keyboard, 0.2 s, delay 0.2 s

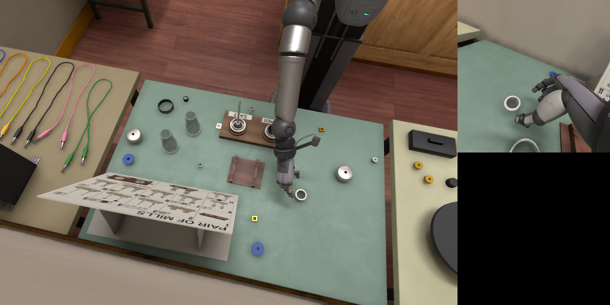R 223 828 256, 46 87 -18, -37 0 -93, 37, tips 13 5 105, 12 73 105, 5 36 62, -8 34 55. Base. Camera 897, 1 91 41, 100 -2 0

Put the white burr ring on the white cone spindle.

-
